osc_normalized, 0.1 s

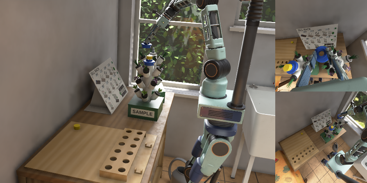R 475 -340 446, 56 13 -82, 21 -98 -1, 38. Base. Camera 128 1473 790, 20 -91 -36, -97 -23 5

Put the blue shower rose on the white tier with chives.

[-0.039, -0.086, 0.007, 0.006, 0.000, -0.015, 0.58, 0.000, 0.000, 0.000]
